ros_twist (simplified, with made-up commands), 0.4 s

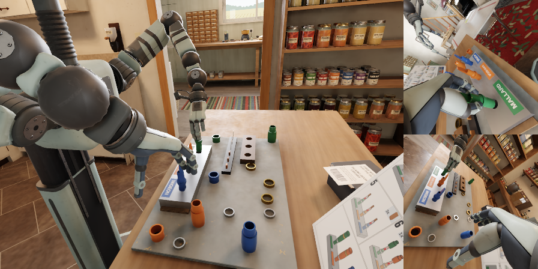R 434 -271 217, -1 0 -100, 57 82 -1, 81, tips 13 -10 103, 18 89 104, 3 90 105, -11 90 102. L 395 103 106, 7 -1 -100, -14 99 -2, 13, tips 14 -26 104, 20 -51 105, 5 -52 105, -8 -35 48. Base. Camera 589 -563 460, -23 86 -45, 97 22 -8

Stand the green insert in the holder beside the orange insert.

right_twist: {linear: {x: 0.000, y: 0.000, z: 0.000}, angular: {x: 0.00, y: 0.00, z: 0.00}}
right_gripper: {position: 0.081}
right_thumb: {thumb_x: 0.000, thumb_y: 0.000, thumb_z: 0.000}
right_index: {index_x: 0.000, index_y: 0.000, index_z: 0.000}
right_middle: {middle_x: 0.000, middle_y: 0.000, middle_z: 0.000}
right_ring: {ring_x: 0.000, ring_y: 0.000, ring_z: 0.000}
left_twist: {linear: {x: 0.000, y: -0.002, z: -0.025}, angular: {x: 0.00, y: 0.00, z: 0.00}}
left_gripper: {position: 0.000}
left_thumb: {thumb_x: 0.000, thumb_y: 0.000, thumb_z: 0.000}
left_index: {index_x: 0.000, index_y: 0.000, index_z: 0.000}
left_middle: {middle_x: 0.000, middle_y: 0.000, middle_z: 0.000}
left_ring: {ring_x: 0.000, ring_y: 0.000, ring_z: 0.000}
cmd_vel: {linear: {x: 0.000, y: 0.000}, angular: {z: 0.000}}
